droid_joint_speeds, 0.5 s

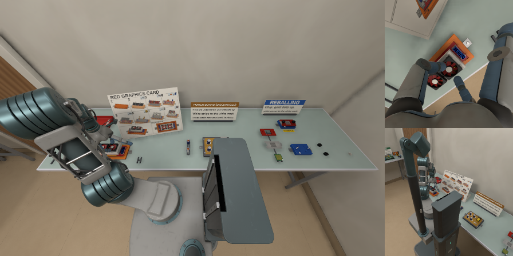R joints 13 40 15 121 0 43 -142, 421 -297 91, 0 0 -100, 0 100 0, 34, tips 0 -22 158, 124 0 138, 0 30 159, -124 0 138. Torso joints 581. Base. Head -90 52. Camera -60 88 746, 0 -62 -79, -100 0 0

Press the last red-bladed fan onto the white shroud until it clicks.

[0.00, 0.00, 0.03, 0.02, 0.00, -0.05, 0.00, 0.84, 0.000, 0.000, 0.000, 0.000, 0.000, 0.000, 0.000, -0.012, -0.002, 0.000, 0.000, 0.000, 0.000, 0.000, 0.000, 0.000, 0.00, 0.00]
